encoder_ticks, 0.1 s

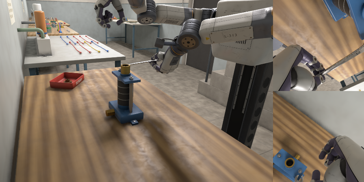R joints 93 21 -59 63 70 -94 40, 683 -117 1070, -22 20 -96, 98 4 -21, 14, tips 17 26 107, 17 67 108, 6 43 74, -10 41 66, -22 39 59. L joints 99 28 -107 96 133 -40 131, 519 -91 941, -8 -99 -10, 3 -10 99, 0, tips 15 -40 123, 23 -52 126, 7 -52 124, -10 -43 56, -22 -42 50. Torso joints 593. Base. Camera 1021 542 1136, -51 -77 -38, -84 55 3
3106,2293,1380,2763,2844,983,2499,14,17,26,107,17,67,108,6,43,74,-10,41,66,-22,39,59,3175,2368,832,3136,3560,1595,3543,0,15,-40,123,23,-52,126,7,-52,124,-10,-43,56,-22,-42,50,593,0,0,2048

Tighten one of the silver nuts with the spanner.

3107,2293,1380,2763,2844,983,2497,14,17,26,107,17,68,108,7,43,74,-10,40,66,-21,39,59,3175,2368,832,3137,3559,1596,3543,0,21,-78,100,17,-28,113,4,-34,113,-11,-43,56,-22,-42,50,593,0,0,2048
